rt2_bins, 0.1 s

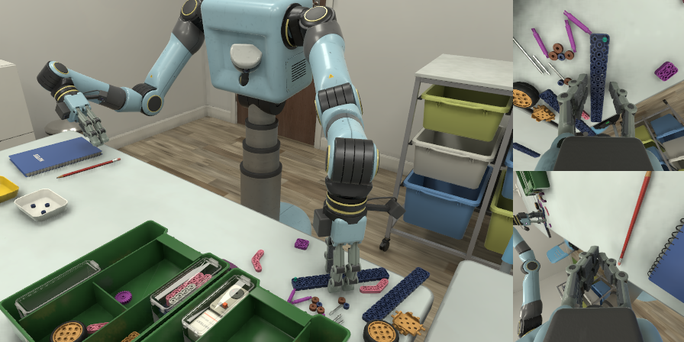R 575 -109 71, 0 76 -65, 0 -65 -76, 0. L 576 610 9, 0 0 -100, -66 -75 0, 38. Camera 1094 833 503, -70 -55 -46, -62 78 1

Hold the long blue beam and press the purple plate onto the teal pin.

0 128 128 128 128 128 128 255 128 128 128 128 128 128 161
